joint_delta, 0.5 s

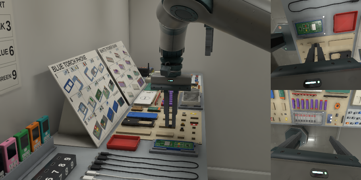R joints -10 126 18 115 124 -81 31, 451 -435 233, 0 0 -100, 0 -100 0, 128. L joints 118 24 -122 113 -72 63 -5, 531 93 55, 0 0 -100, 99 12 0, 11. Torso joints 619. Base. Camera 357 997 412, 30 -92 -26, -95 -31 -1

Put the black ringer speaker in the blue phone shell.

R500500500498500499499500 L498589458516465503425499 T499 B500500500
